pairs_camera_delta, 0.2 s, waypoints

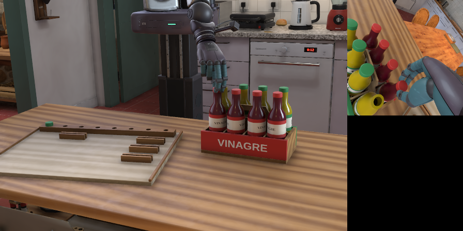R 129 -84 1428, 3 97 26, 23 25 -94, 17, tips 15 29 125, 25 62 125, 6 61 125, -11 43 56, -22 42 51. Base. Camera 535, -3 -96 -29

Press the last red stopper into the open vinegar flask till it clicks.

position x=-2 y=+13 z=+8 rotation rx=+0.7 ry=+0.0 rz=-0.3 grip=-15 thumb thumb_x=+2 thumb_y=+24 thumb_z=-9 index index_x=-3 index_y=-11 index_z=-4 middle middle_x=-1 middle_y=-12 middle_z=-5 ring ring_x=+0 ring_y=+0 ring_z=+0 little little_x=+0 little_y=+0 little_z=+0
